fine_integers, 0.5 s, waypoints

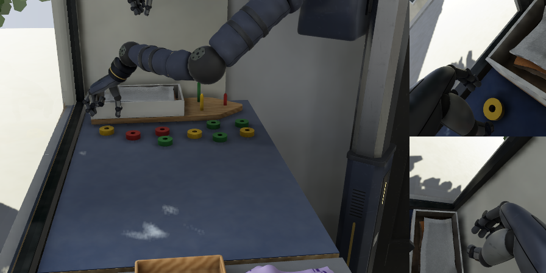R 622 195 1291, 0 0 -100, 99 11 0, 20, tips 15 29 124, 21 64 125, 4 65 125, -13 65 121, -28 66 109. L 619 393 1005, 0 0 -100, -93 -36 0, 66, tips 15 -6 124, 23 -87 125, 6 -87 125, -10 -40 66, -21 -39 60. Base. Camera -416 1414 1544, 50 -77 -40, -84 -55 1
62158,19534,129059,20900,23424,13,2009,1490,2926,12444,2095,6404,12511,392,6467,12505,-1293,6461,12140,-2754,6641,10893,61888,39345,100467,25865,-17732,0,6581,1505,-627,12439,2345,-8697,12547,618,-8720,12529,-952,-4038,6608,-2113,-3908,5968,0,0,0

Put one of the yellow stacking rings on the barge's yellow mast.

62306,19610,129314,20742,23540,39,1990,1501,2900,12439,2099,6429,12495,390,6460,12507,-1296,6467,12137,-2750,6647,10891,61732,39500,99617,26110,-17489,43,6605,1512,-584,12435,2348,-8679,12547,620,-8703,12526,-973,-3961,6672,-2097,-3906,5952,2,0,-3
